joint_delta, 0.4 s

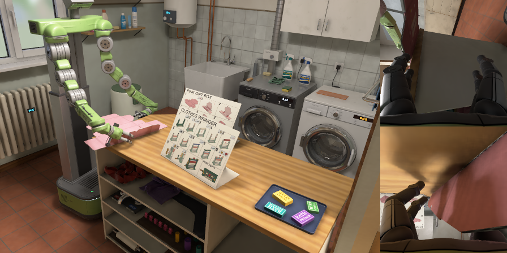R joints 21 28 21 36 94 -126 -154, 581 -190 881, 2 78 -62, -100 1 -3, 74, tips 19 -45 147, 18 45 146, -18 44 147, -18 -44 147. L joints 46 3 27 21 108 -140 -78, 349 198 762, 13 -97 -22, -17 20 -97, 126, tips 19 74 146, 18 -74 146, -18 -74 146, -18 74 147. Torso joints 749. Base. Camera 1712 -1410 1739, -44 79 -43, 86 50 4

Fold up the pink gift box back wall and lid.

R501495495506493507484499t500501500i500499501m500500500r500500500 L441492393532505606375499t500500500i500501500r500500500 B500500500
